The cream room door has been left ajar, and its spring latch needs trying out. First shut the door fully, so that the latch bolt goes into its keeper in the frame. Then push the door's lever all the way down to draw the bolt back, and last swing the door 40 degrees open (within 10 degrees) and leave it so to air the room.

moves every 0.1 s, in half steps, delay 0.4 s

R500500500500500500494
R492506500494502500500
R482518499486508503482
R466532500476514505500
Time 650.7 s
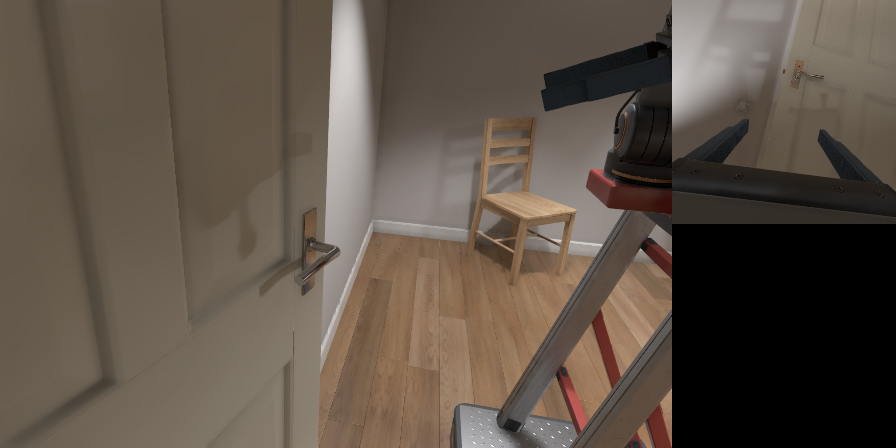C521 R565511401416536541460509409128e658437459

R450548499466518508482
R436560500457524511500
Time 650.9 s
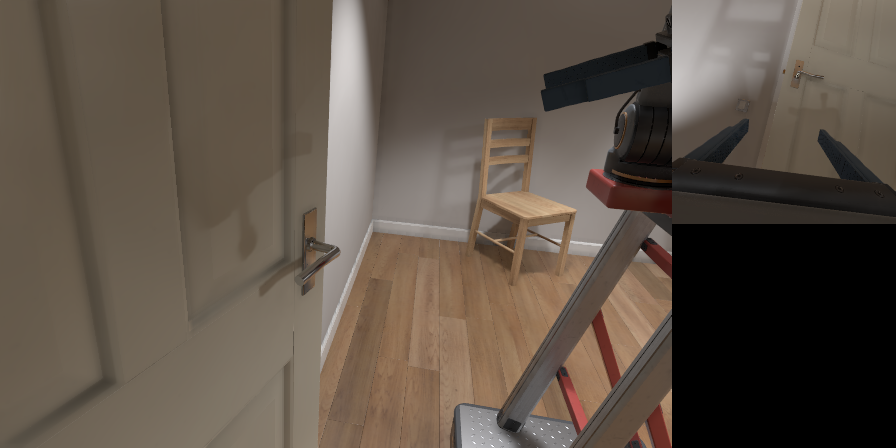C521 R565511401416536541460509409128e658437459

R426570499451528511484
R422574499447530513500
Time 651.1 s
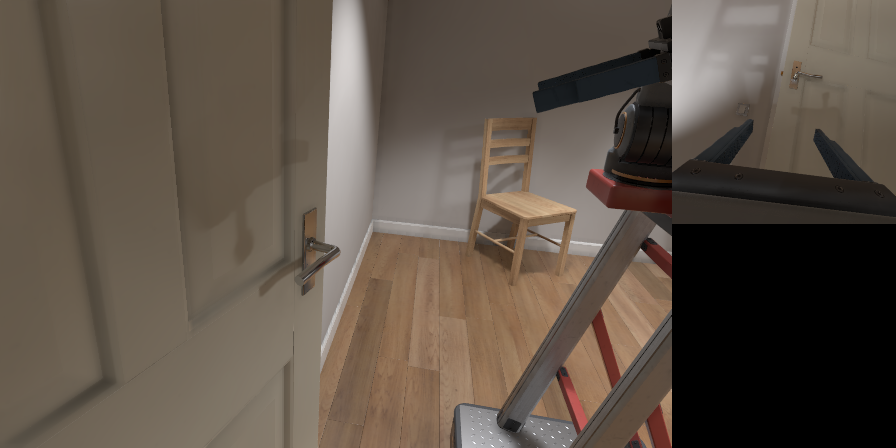C521 R563514401417538541456502410110e657437458

R422576497445530513484
R422576495445530513500
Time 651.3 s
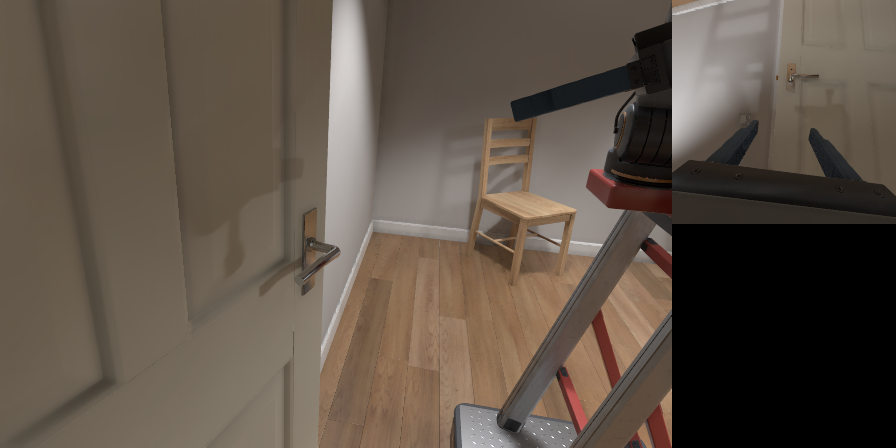C521 R556519401419541542449488415094e654439455

R420576497445532515485
R420576497447532515500
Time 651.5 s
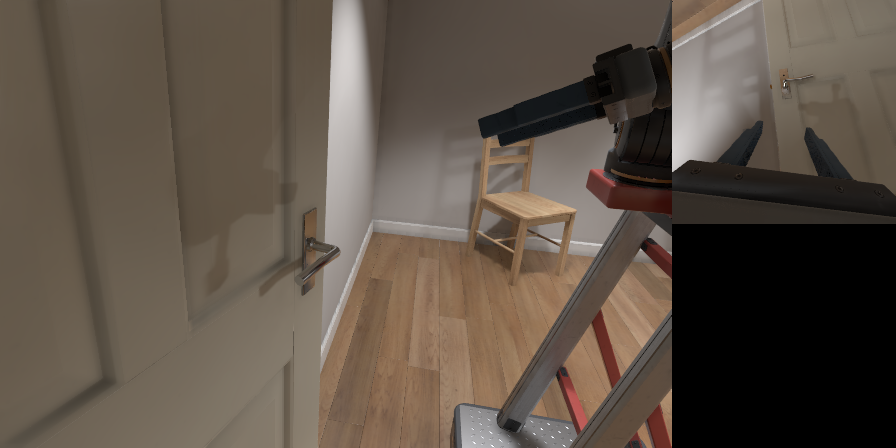C521 R548527401422545543441470425078e649441450

R422576495447530515500
R422574495445530515500
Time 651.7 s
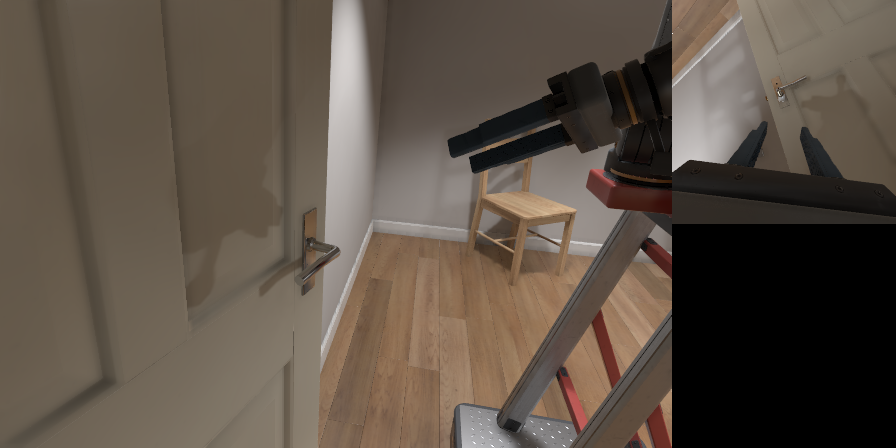C521 R540535400424550543435453440061e643444446

R420576495445530515500
R426570497449528513500
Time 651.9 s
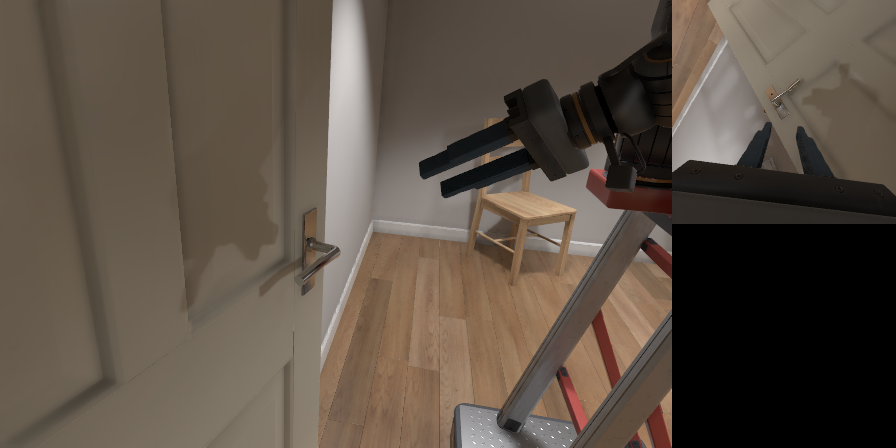C521 R533541400426553542433442455046e637448443

R436558496457524511500
R452544495464518508500
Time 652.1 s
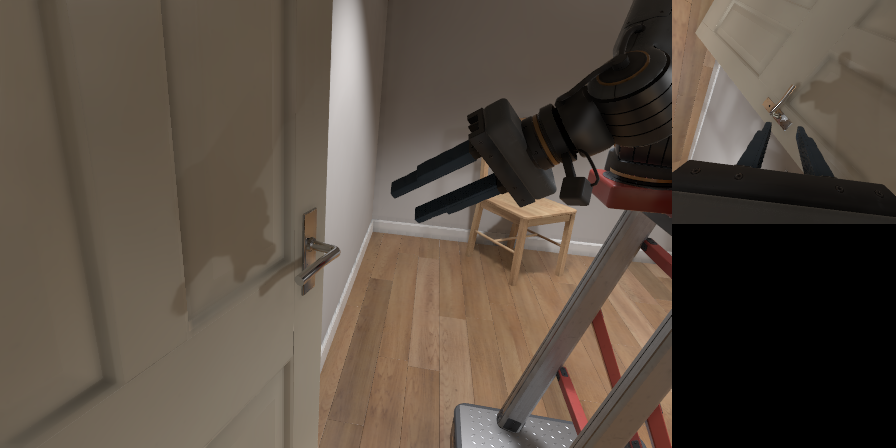C521 R524550400428556540432431475046e630452440

R468530496476512507500
R480518499486506505500
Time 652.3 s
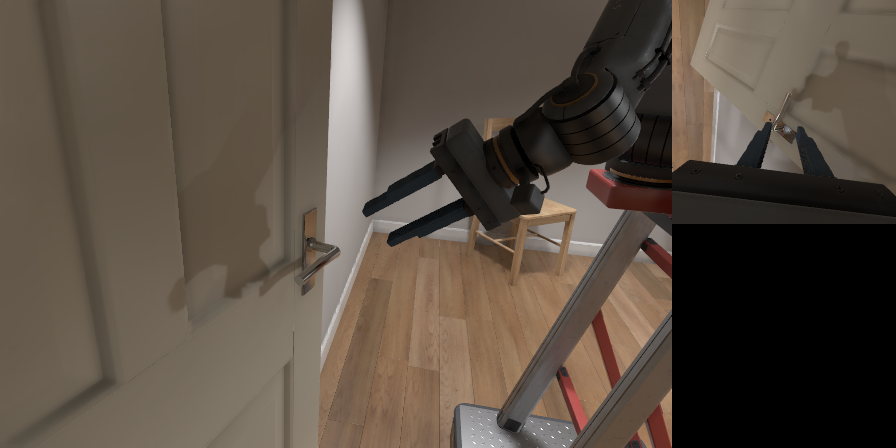C521 R514560400429561536436423503046e624457438

hold
R500500500498500500500
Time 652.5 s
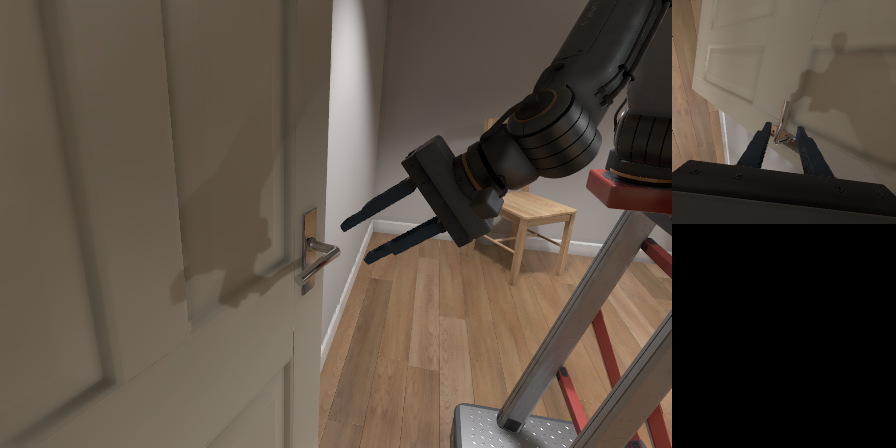C521 R507566399430563533440423521046e619461437

hold
hold
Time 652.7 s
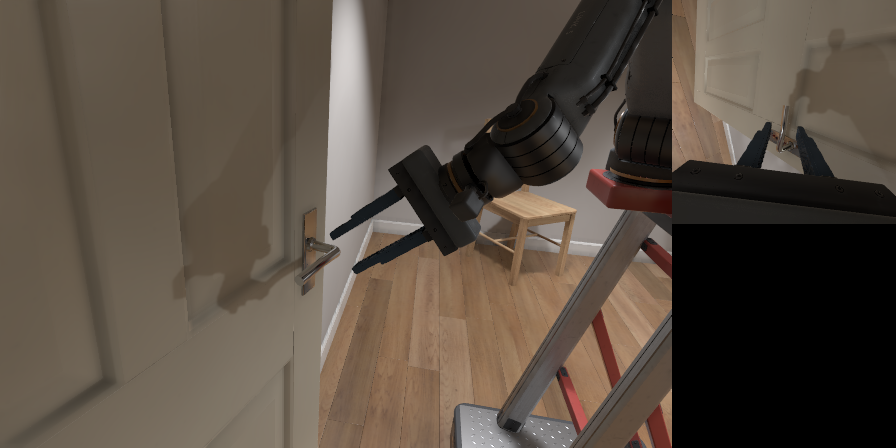C521 R504568399430564531443423529046e616463437

R492506502
R478516507
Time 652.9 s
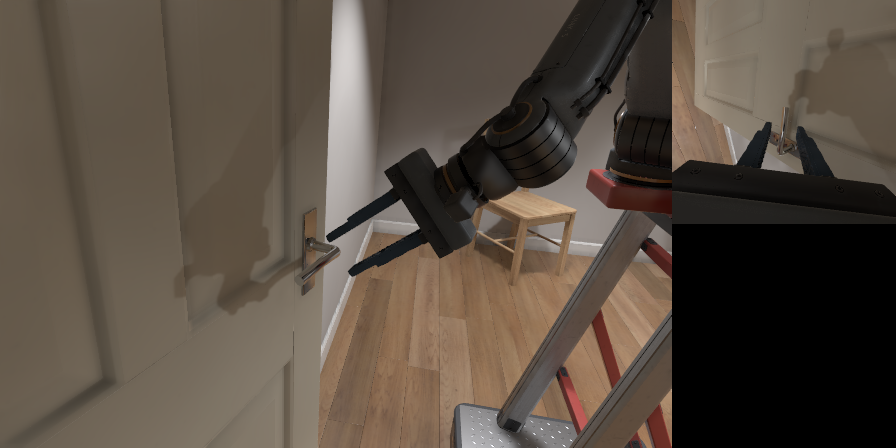C521 R503569399430564531443424530046e615463437

R467528512
R459536517
R453538519
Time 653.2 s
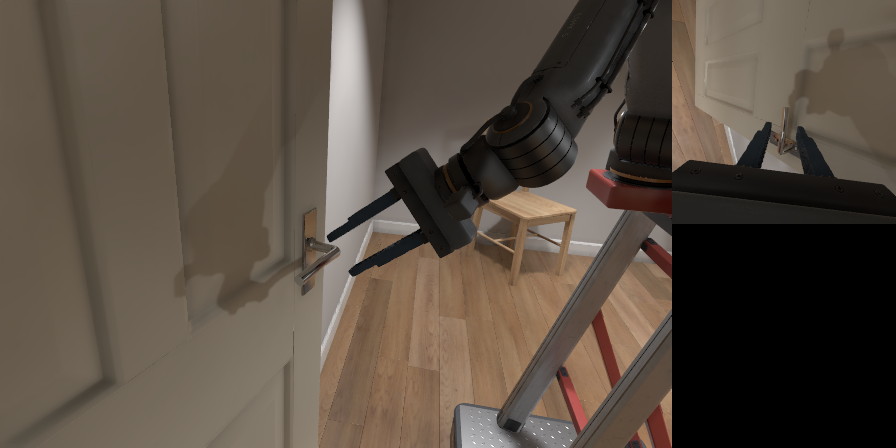C521 R503569399430564530443424530046e615463437

R453542519
R459536517
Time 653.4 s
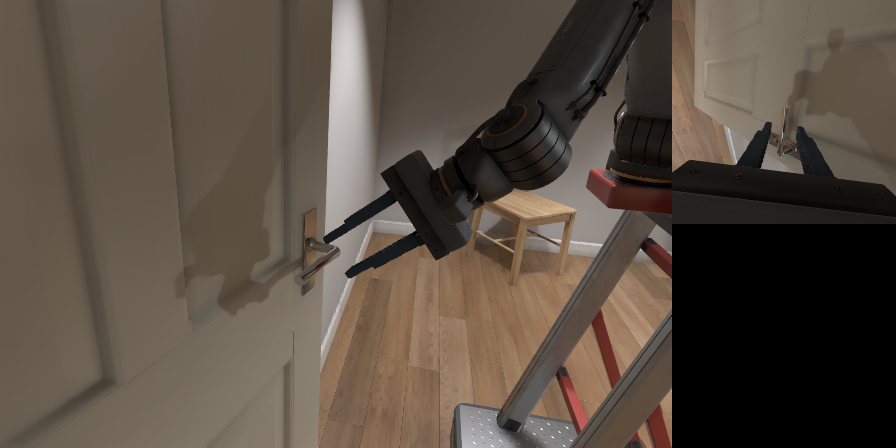C521 R501570399430564530443424530046e614464437

R469528514500500500460
R479516509500500500460
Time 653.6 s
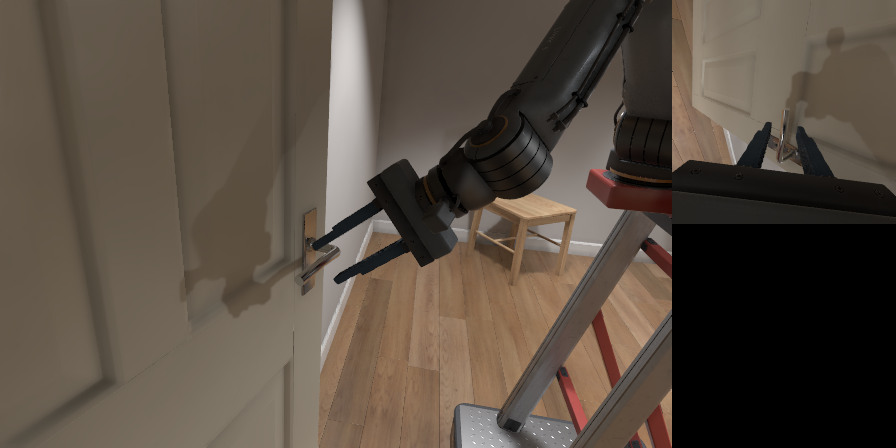C521 R497574401430564531443424530046e611467436

R488512505500500500460
R494506502
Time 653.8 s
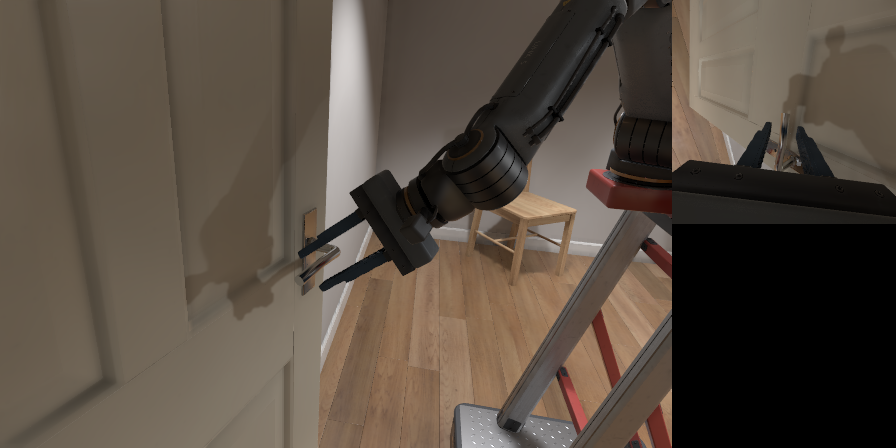C521 R492578403430565531443424530046e607471436

hold
R500498500500498500468
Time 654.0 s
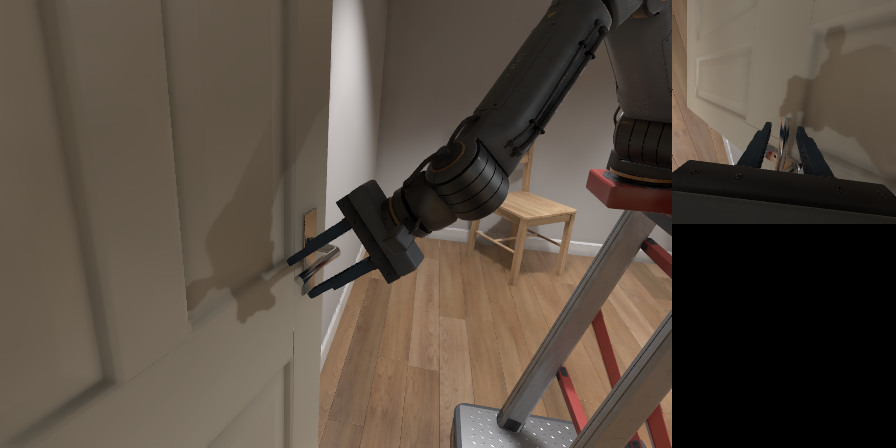C521 R488582405430565531443424530046e604474436

hold
hold
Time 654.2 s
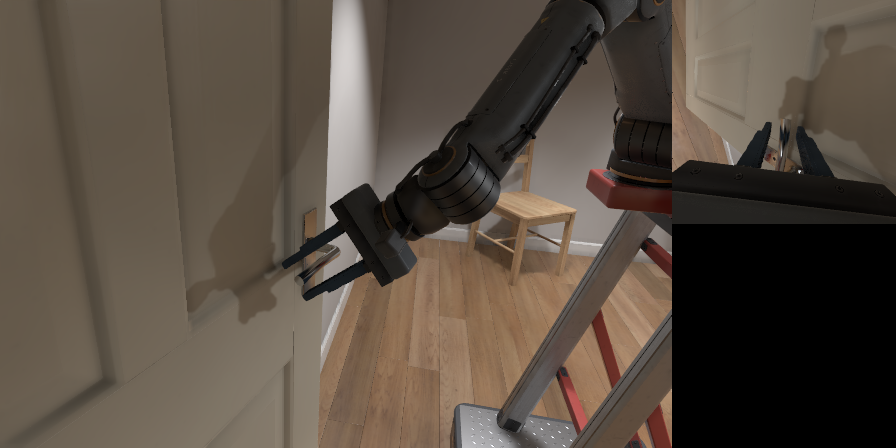C521 R487583405430565531443424530046e603475436

R500500500498502502500
hold
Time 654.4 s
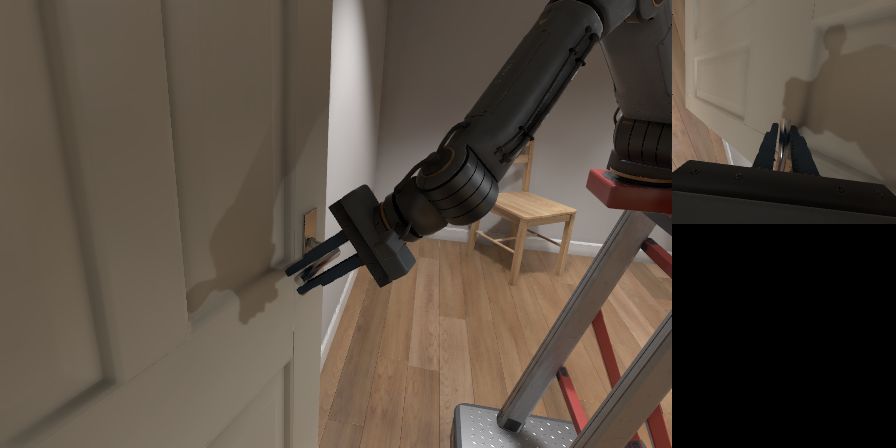C521 R487583406430564531443424530017e603475436

hold
R489506509506500498500
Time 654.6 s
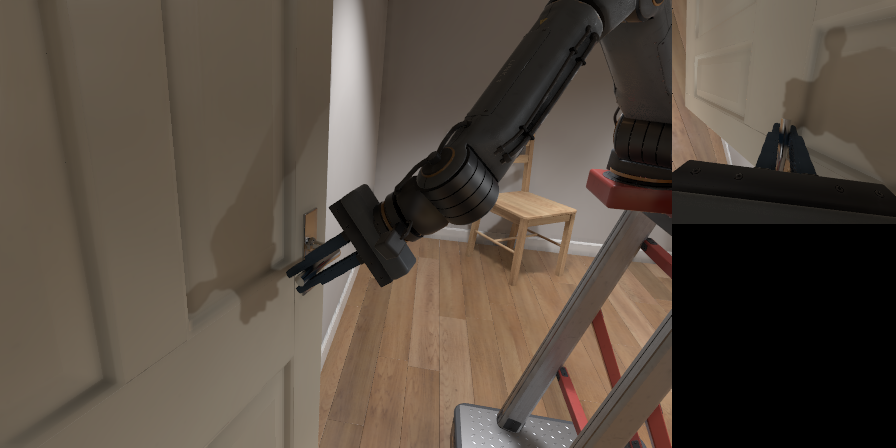C521 R487583406430565530442424529016e603475436

R473514520516496493500
R450524535523494491500
R433530544529490488500
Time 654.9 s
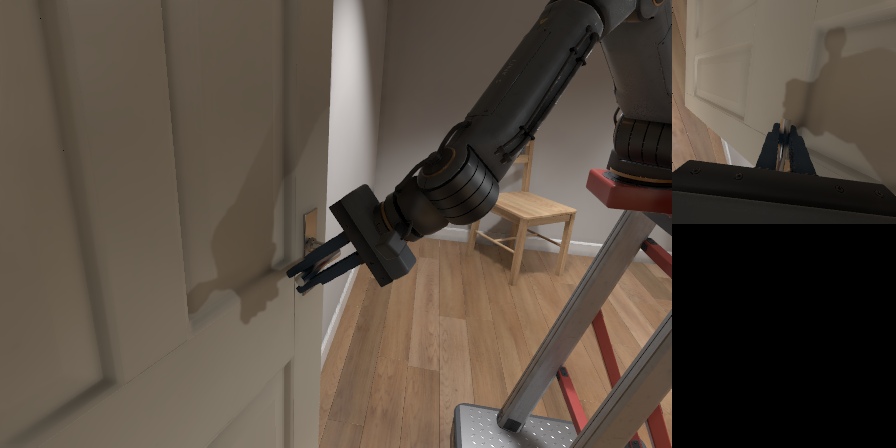C521 R487583406430565530442424529016e603475436

R423532549533488488500
R419532549533486488500
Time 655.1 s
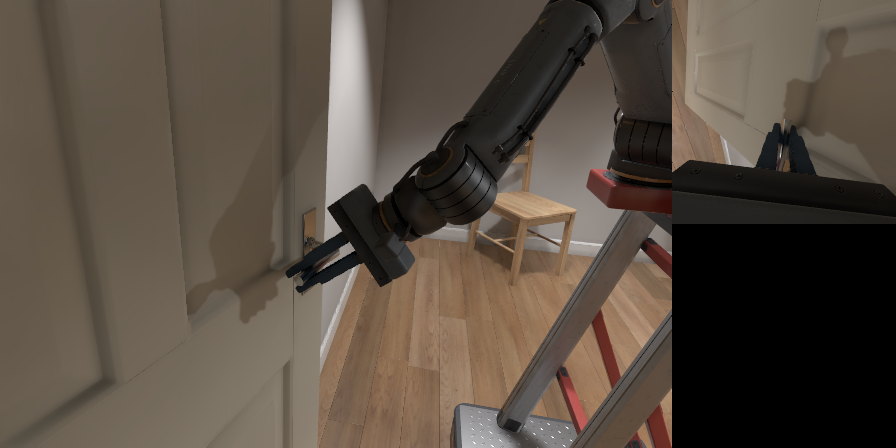C521 R486584406431565531441424526016e602475436

R423532547533486488500
R429530545533488490500
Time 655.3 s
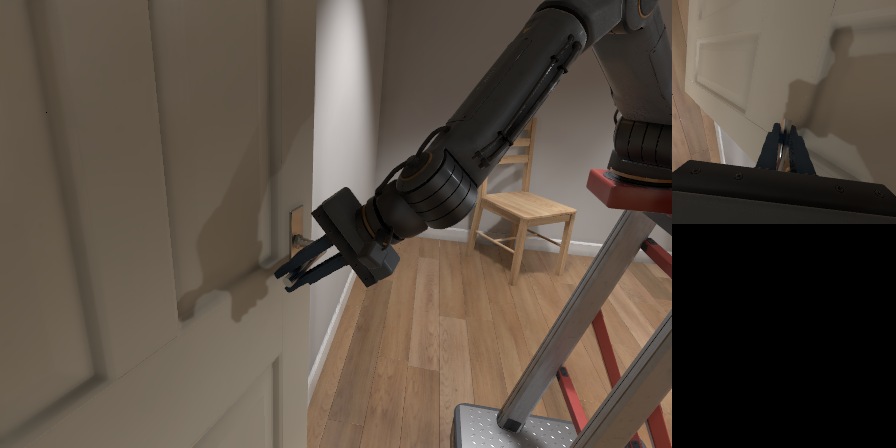C521 R480586410432564535437424516016e599479436

R448528535530492492500
R469522524520494495500
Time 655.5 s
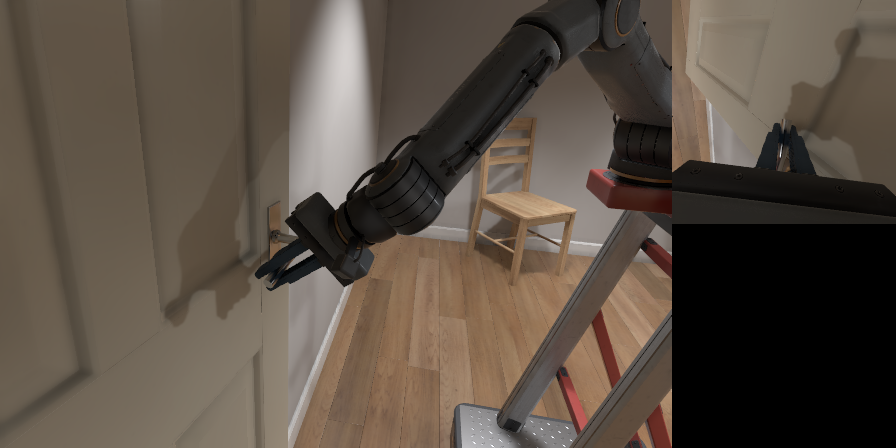C521 R472588416433563539432427503016e594485437

R489516513512498497500
hold
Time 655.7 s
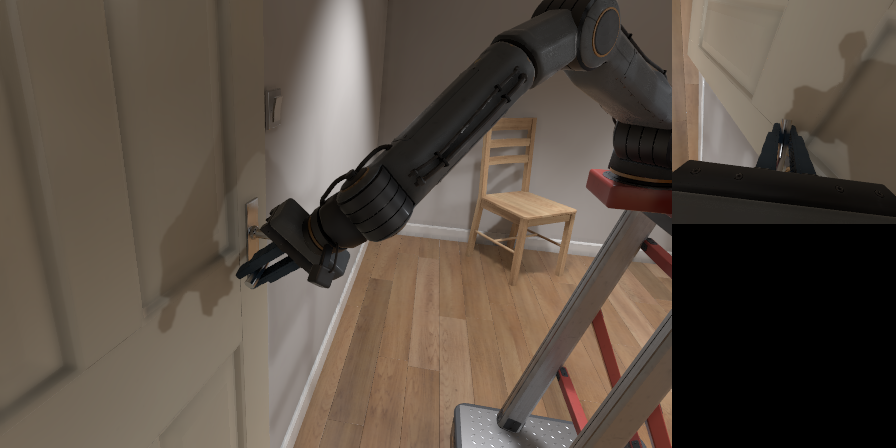C521 R463591420434561543429430490016e589492438

R500510504
hold
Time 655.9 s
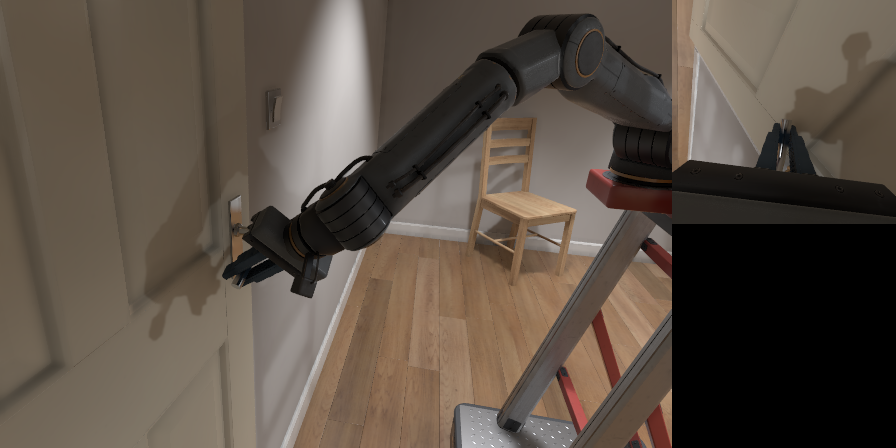C521 R459592423434559546428433483016e585500438

R498510504502500500500
R492512506504498500500
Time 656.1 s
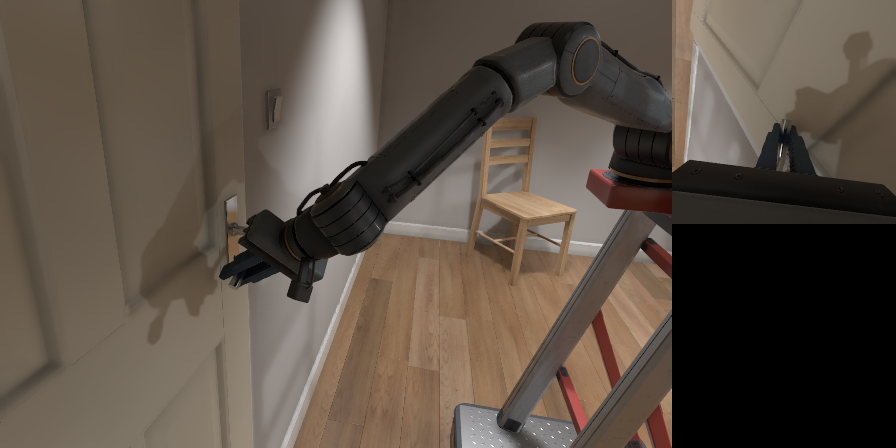C521 R457593424434558548427434479016e584502438

R485514511508496498500
R475514514506496498500
R471512514504494498500
R471512512
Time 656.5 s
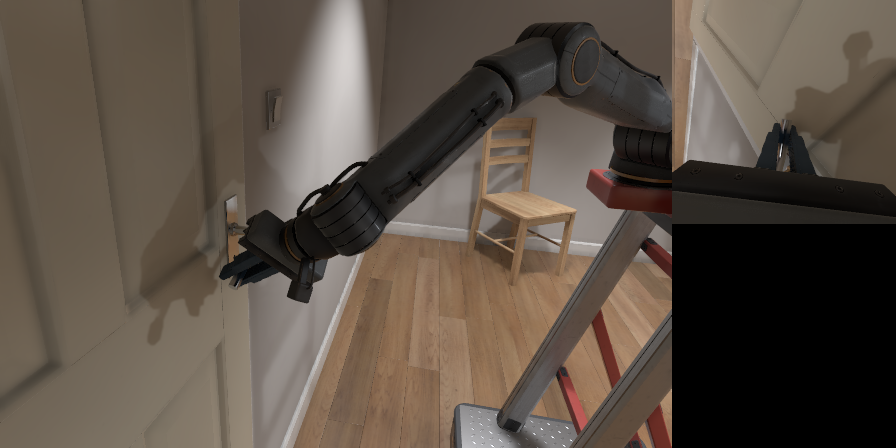C521 R457593424434558548427434479016e584503438

R479512509500496500500
R486510505498498500500
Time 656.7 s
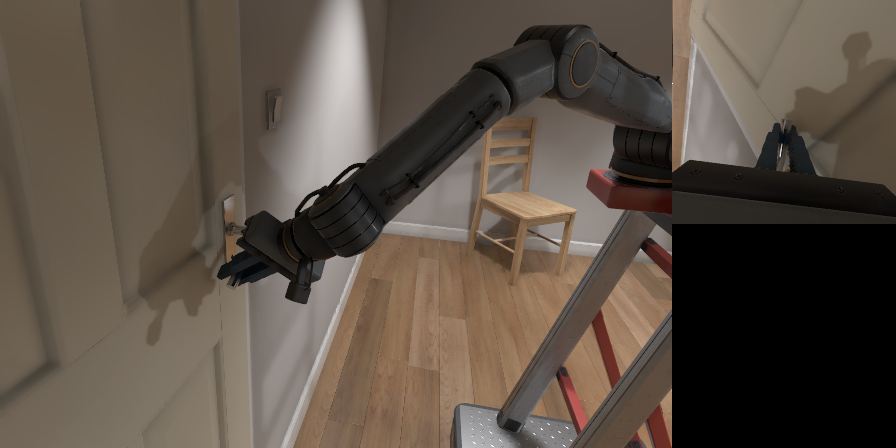C521 R456593425434557548428435478016e583504438

R492508502494498500500
R494502496484498503500
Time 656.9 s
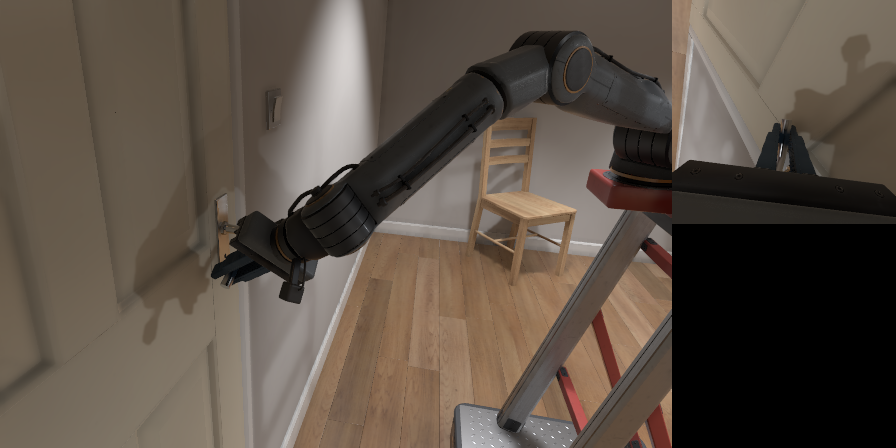C521 R452593426433557547428435475016e582506439

R494496492476498503500
R493492490470500504500
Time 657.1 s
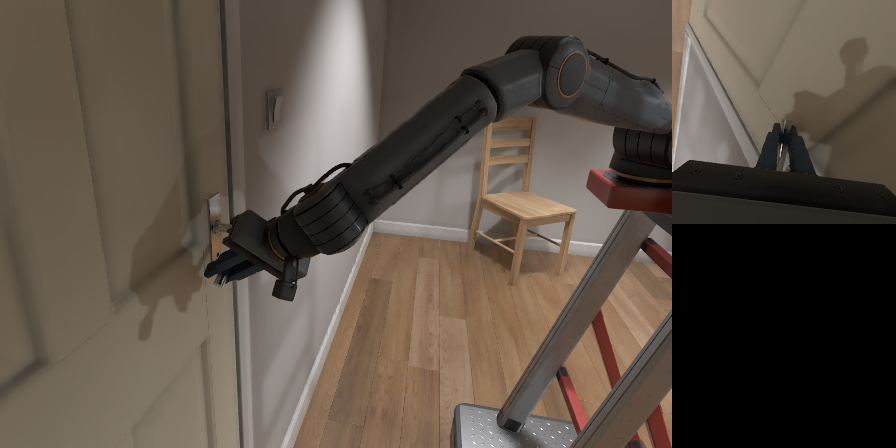C521 R450593427432557547428435474016e581507440

R493490488468500504500
R493488490466500504500
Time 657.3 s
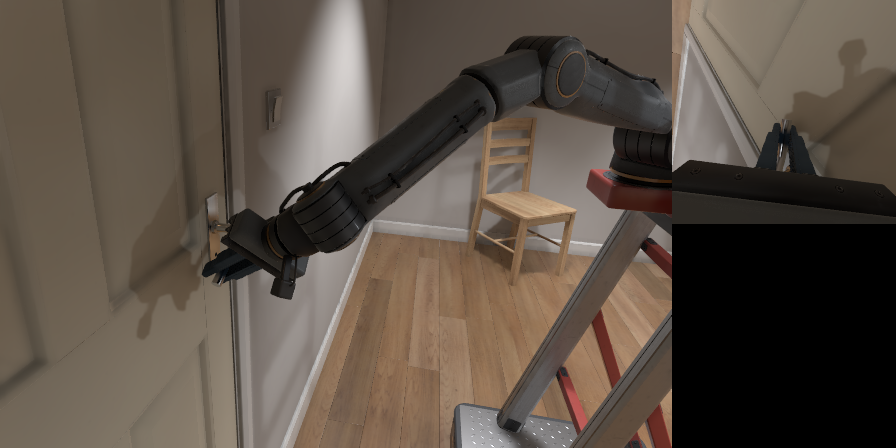C521 R449593427431557545429434475016e581507440

R493486490464500506500
R494484492464500506500
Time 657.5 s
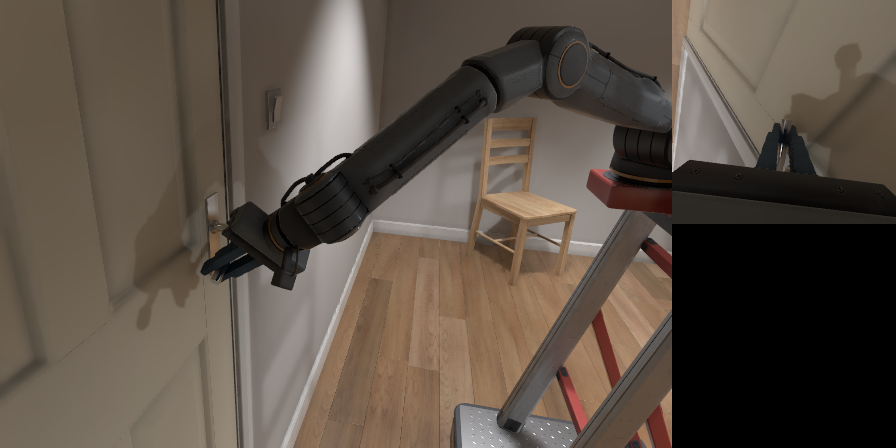C521 R449591426430559540430431480016e582503442

R494486494466500506500
R494490496474500504500
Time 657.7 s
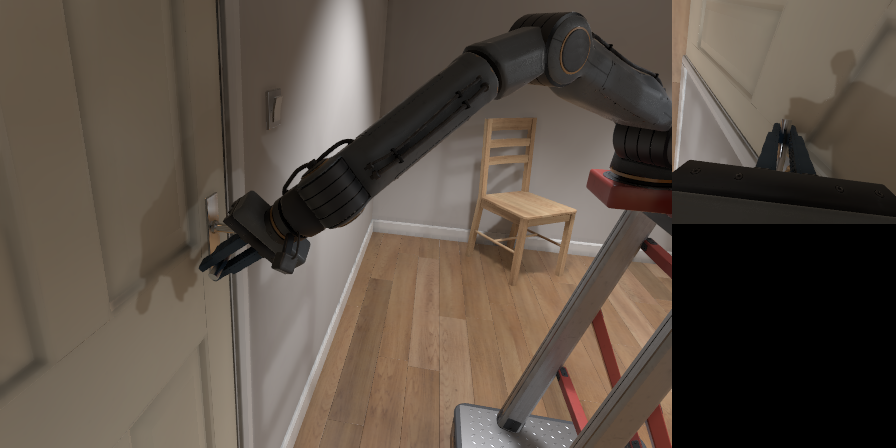C521 R449589424429562533432428489016e583498444

R494496498480500503500
R496502500
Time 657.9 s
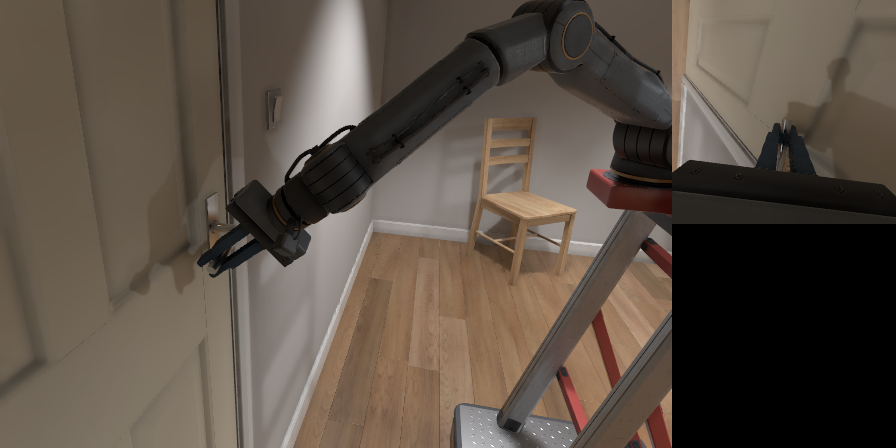C521 R448587423427564524434425498016e584493447

R498502500
R508502500496506500500
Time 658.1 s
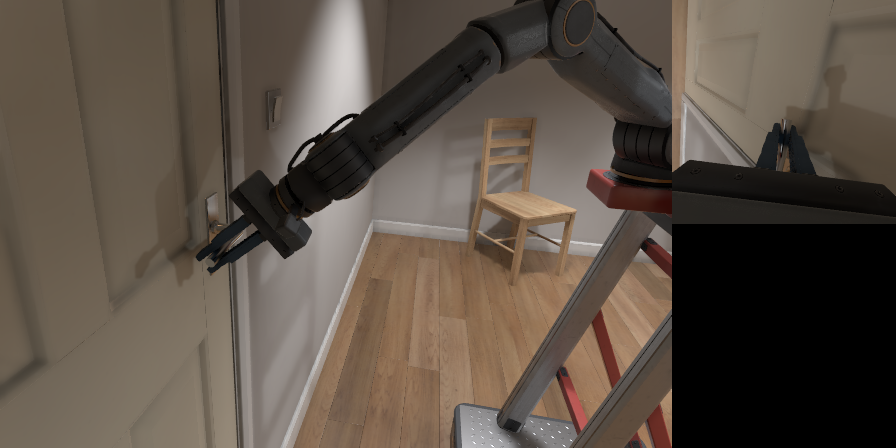C521 R448585422426564518435424505016e585488449

R516502497
R514502497
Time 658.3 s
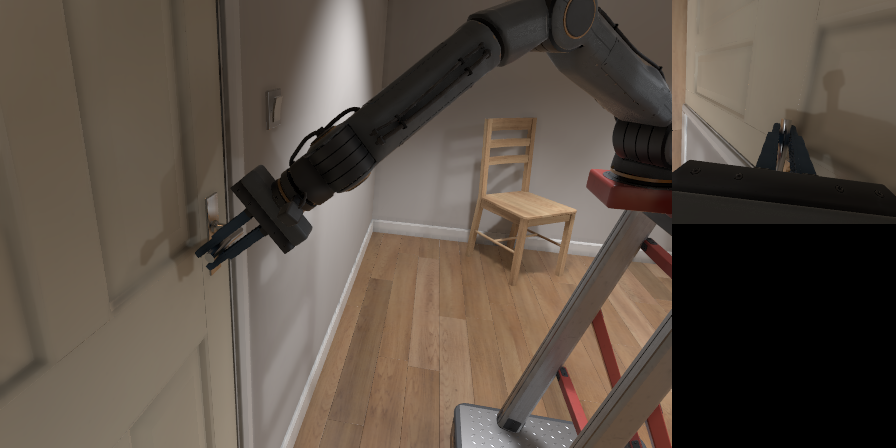C521 R448583422424564512437423511016e585486451

R514502499
hold
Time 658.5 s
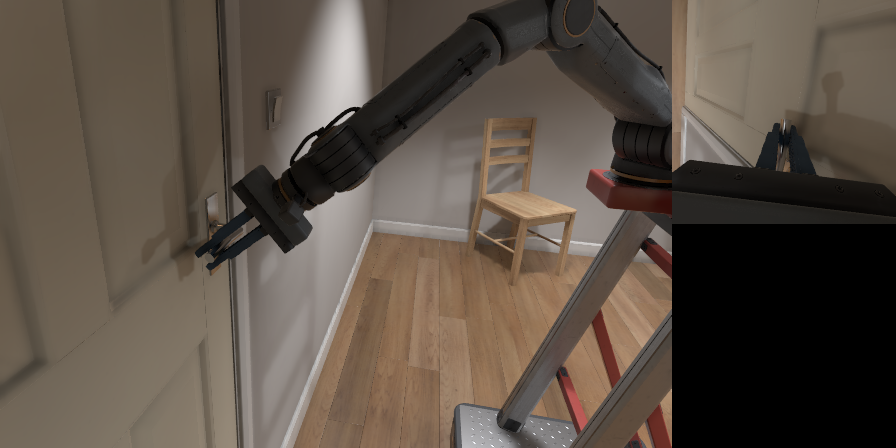C521 R448583422424564511437423512016e585486451

R514502497
hold
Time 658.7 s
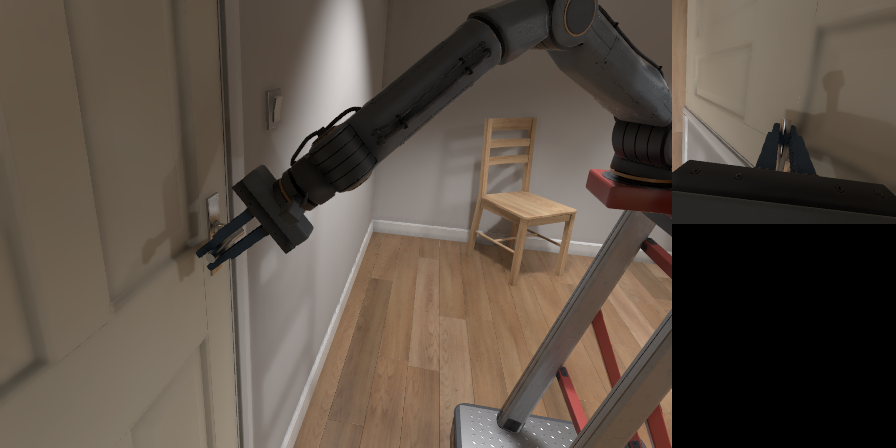C521 R448583421424564512437424512016e586485451

R506508500504504500500
R500516504514502497500
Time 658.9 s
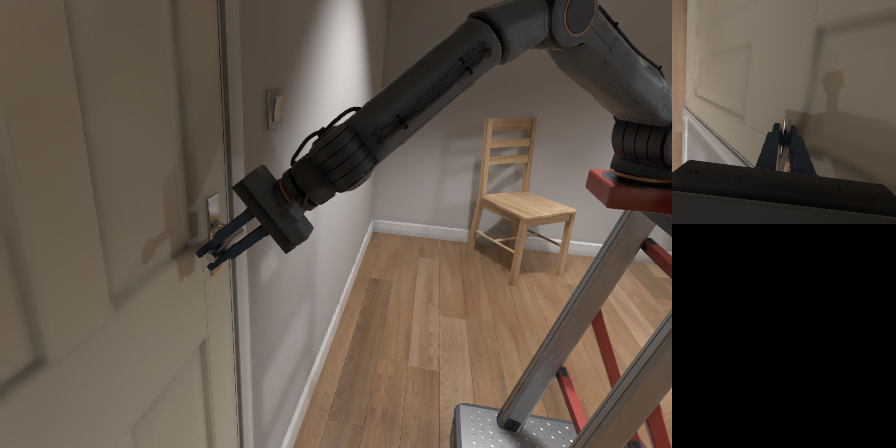C521 R448583421424564512437423513016e586485451

R499526510524502495500
R499530510532502494500
R501534512536500494500
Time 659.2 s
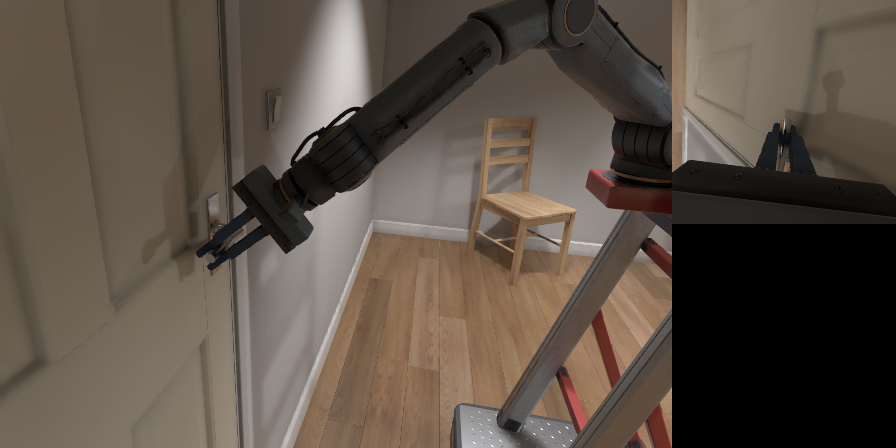C521 R448583421424564512437423513016e586485451

R501532512534500494500
R503532514534500494500
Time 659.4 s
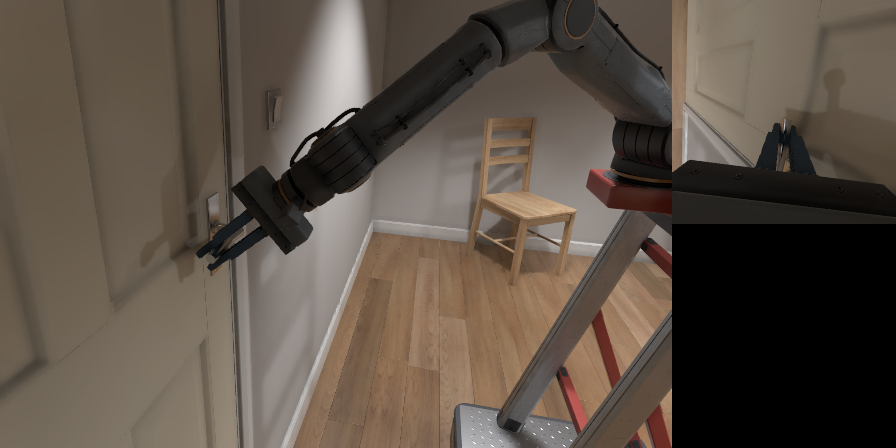C521 R449584422425565515436424509016e585487450

R503532516536500494500
R503532518536500492500
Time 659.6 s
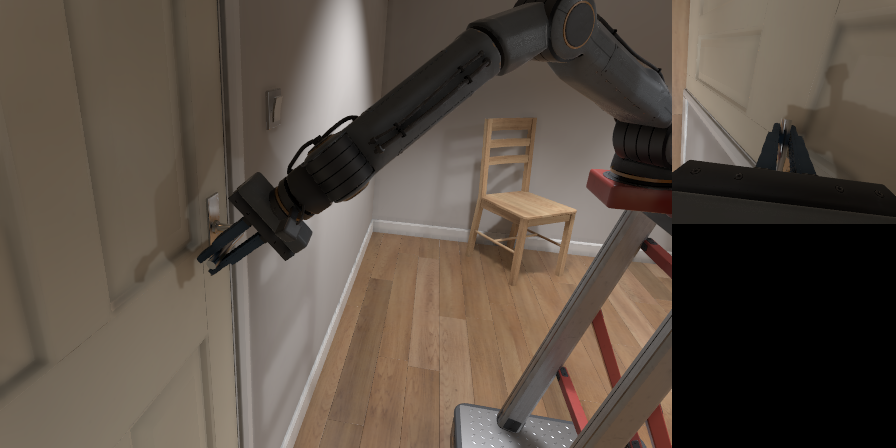C521 R449586423427564522434425500016e584491447

R503530520534500492500
R503528522536500492500
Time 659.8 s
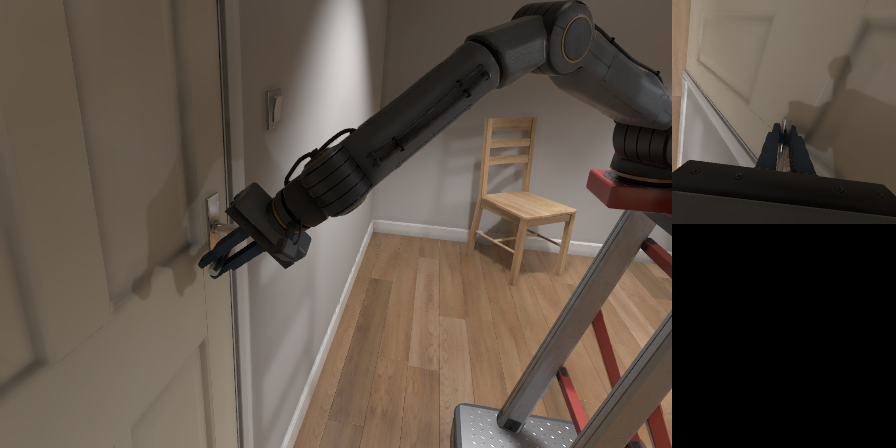C521 R449589424428563530432427491016e583496445

R503528524536500492500
R503524522532500494500
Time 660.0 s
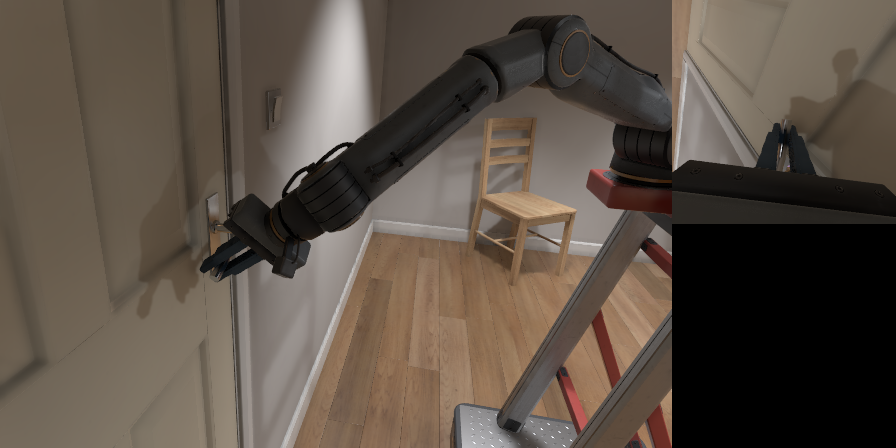C521 R449591425430560538430431482016e582501442

R503520518524500495500
R503516514518500497500
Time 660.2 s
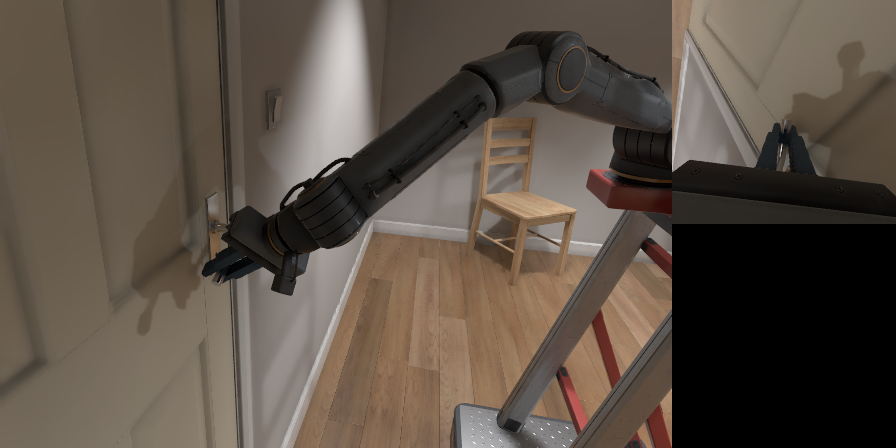C521 R449593427432557546428435474016e581507440

R505518514514502495500
R513518511
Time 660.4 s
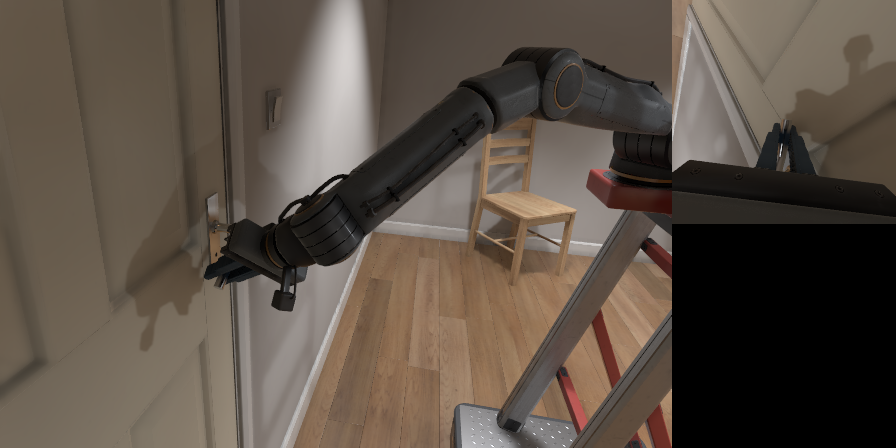C521 R450595429433553553427441466016e580513438

R522518507506504494500
R540518502506506494500
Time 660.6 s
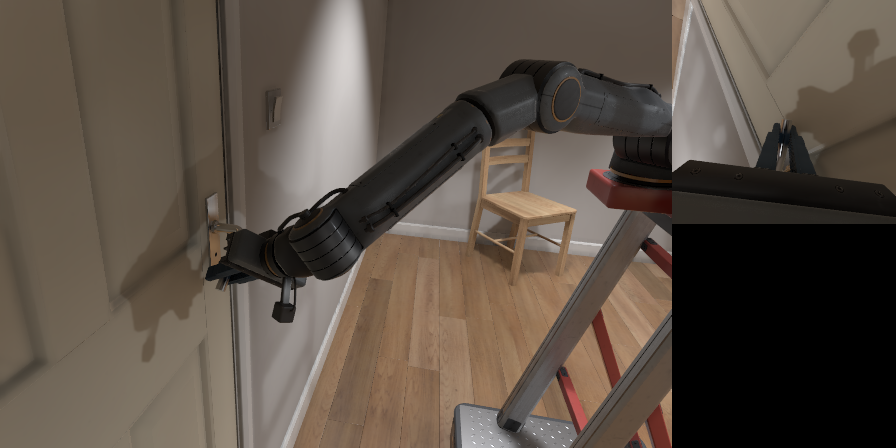C521 R450596430434549557426445461016e580517437

R554518497504508496500
R569516488500512496500
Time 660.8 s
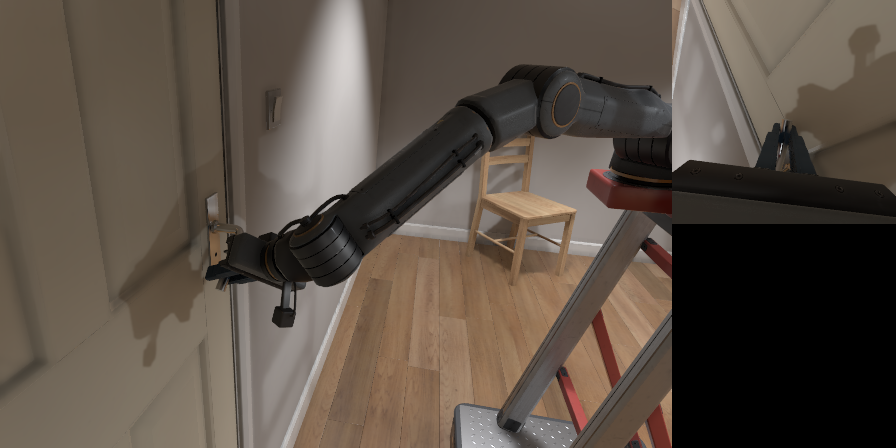C521 R450596430434547558426446460017e580519437

R581512477492514497500
R588508464484516501500
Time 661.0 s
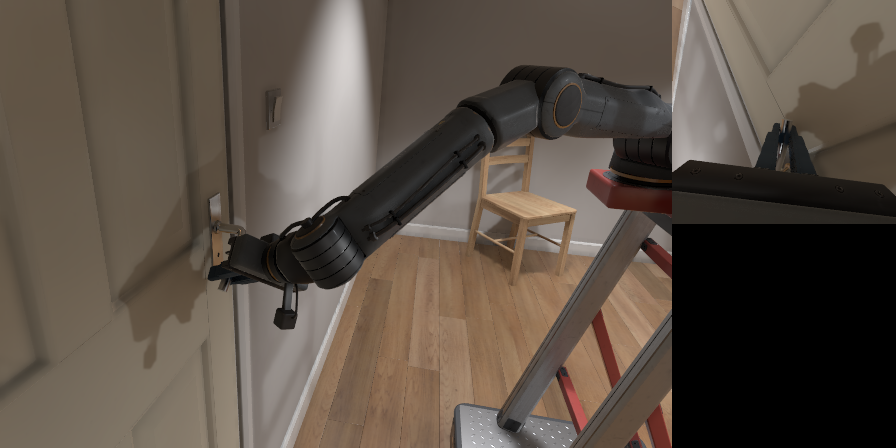C521 R452596430434547559426446460017e580518436

R593500452478516505500
R595496446474516508500
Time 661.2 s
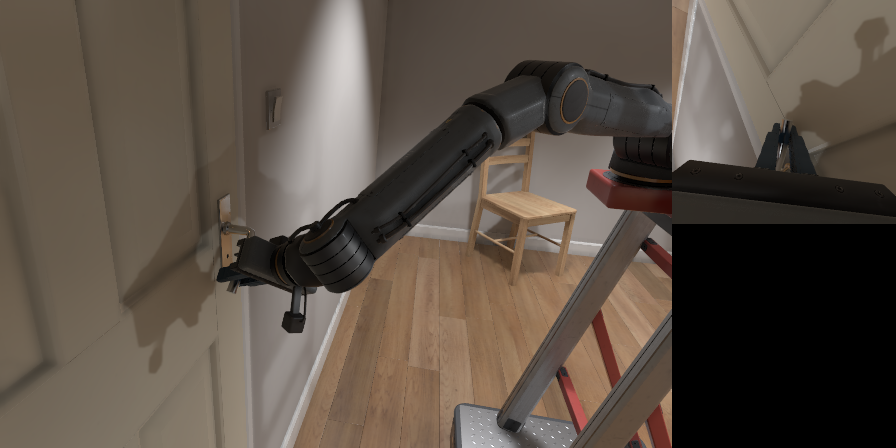C521 R455596429436547561425446462016e582516434

R595494442473516510500
R588492438473516510500
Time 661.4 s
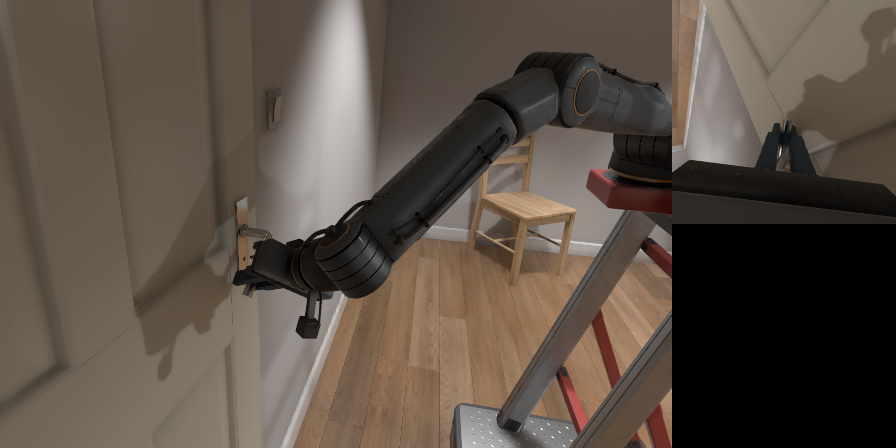C521 R465596426440548563423445469016e585512432

R584490437471516512500
R582488433471516514500
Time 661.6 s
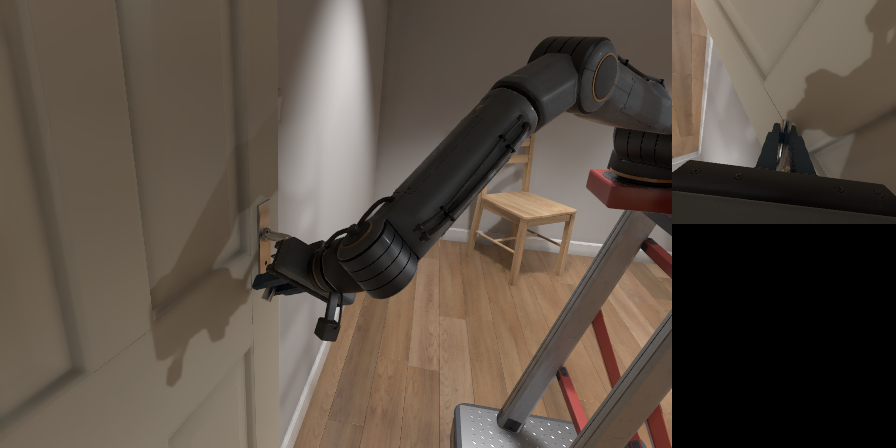C521 R474595420442552563423440479016e589506429

R582488431471516516500
R578486429473516518500
